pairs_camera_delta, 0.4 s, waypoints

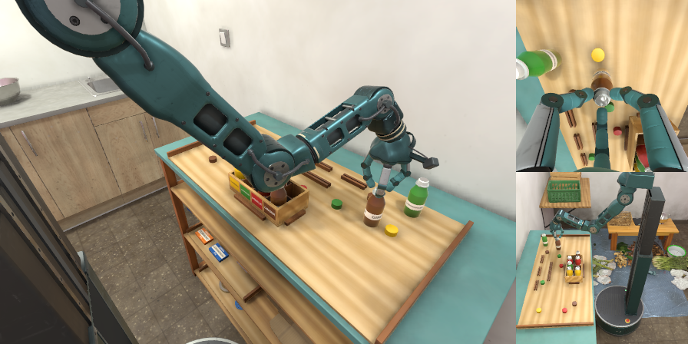R 316 40 700, 3 82 57, -100 7 -5, 30, tips 0 -23 152, 19 11 153, -20 12 152. Base. Camera 577, -4 -82 -57

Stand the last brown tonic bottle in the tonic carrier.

position x=+1 y=+4 z=+3 rotation rx=+0.1 ry=+0.1 rz=-0.1 grip=-11 thumb thumb_x=+0 thumb_y=+8 thumb_z=-1 index index_x=-6 index_y=-4 index_z=-2 middle middle_x=+7 middle_y=-4 middle_z=-1 | base forward=+0 left=+0 turn_left=+0.0
